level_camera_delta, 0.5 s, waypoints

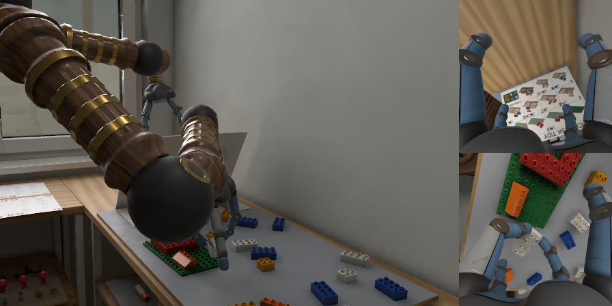R -33 383 994, 10 98 15, 96 -14 24, 25, tips 0 -23 178, 116 0 177, 0 21 177, -116 0 177. L -251 216 1735, 20 97 -14, 59 -1 81, 195, tips 0 110 179, 110 0 179, 0 -110 179, -110 0 179. Base. Camera 469, 0 18 98, 100 -2 0

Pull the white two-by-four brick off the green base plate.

R528538471490520514485t500525484i500500499m500465475r499500500 L500500500 B500500500
